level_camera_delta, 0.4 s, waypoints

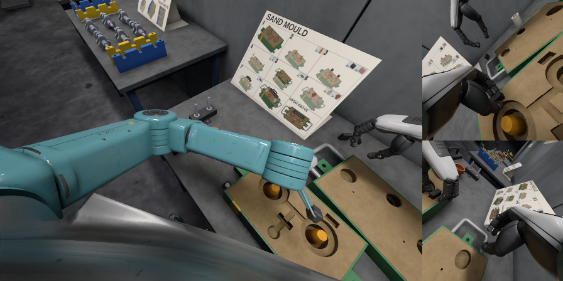R 401 375 223, 1 100 0, -46 0 89, 28, tips 15 26 124, 24 69 125, 6 69 125. L 217 441 174, 1 100 3, -80 3 -60, 23, tips 15 -27 124, 23 -65 125, 6 -65 125. Base. Camera 527, 0 84 55, 100 0 0

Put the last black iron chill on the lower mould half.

R516511522500509500500t500500500i500500500m500499500 L498477502t500499500i500500500m500500500 B500500500
